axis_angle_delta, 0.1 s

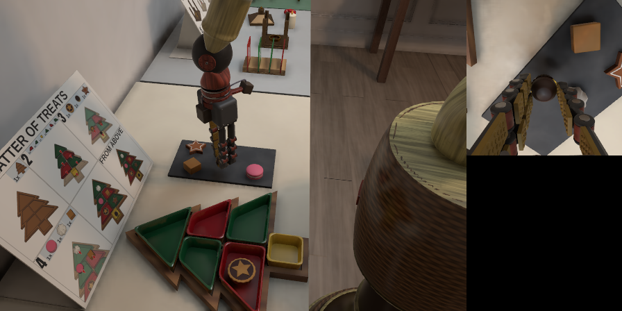R 541 12 850, -4 -6 -100, 86 -51 -1, 31. Camera 226 685 1481, 30 -70 -65, -92 -40 1

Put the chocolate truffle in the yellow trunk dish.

position: -3.5 2.7 2.9; rotation: -0.01 0.01 -1.00 4.0; gripper: 2.8
